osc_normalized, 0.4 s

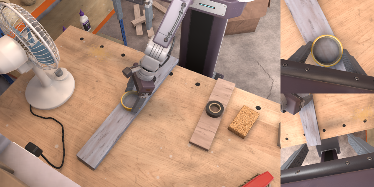R 397 -92 246, 0 0 -100, 0 -100 0, 110. L 585 -16 41, 30 -29 -91, -69 -72 0, 80. Camera 960 320 840, -43 -34 -84, -50 86 -9

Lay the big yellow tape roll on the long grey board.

[-0.002, 0.000, 0.001, 0.000, 0.000, 0.000, -1.00, 0.000, 0.000, 0.000, 0.000, 0.000, 0.000, -1.00]
